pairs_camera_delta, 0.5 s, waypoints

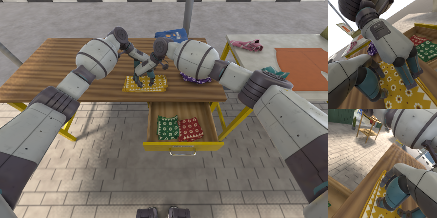R -111 -152 782, 0 54 84, -100 5 -3, 36, tips 21 30 153, 30 86 155, 6 86 155. L -122 -227 833, 0 58 81, -100 5 -4, 37, tips 21 -30 154, 30 -86 155, 6 -87 155. Base. Head 0 56. Camera 1407, 0 -56 -83

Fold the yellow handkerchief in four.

R: position x=-4 y=+4 z=+7 rotation rx=+0.2 ry=-0.1 rz=+0.1 grip=+1 thumb thumb_x=+0 thumb_y=+1 thumb_z=+0 index index_x=+0 index_y=+0 index_z=+0 middle middle_x=+0 middle_y=+0 middle_z=+0 | L: position x=+2 y=+6 z=+6 rotation rx=+0.1 ry=-0.1 rz=-0.1 grip=-1 thumb thumb_x=+0 thumb_y=+0 thumb_z=+0 index index_x=+0 index_y=+1 index_z=+0 | base forward=+0 left=+0 turn_left=+0.0 | head pan=+0.0 tilt=-0.1
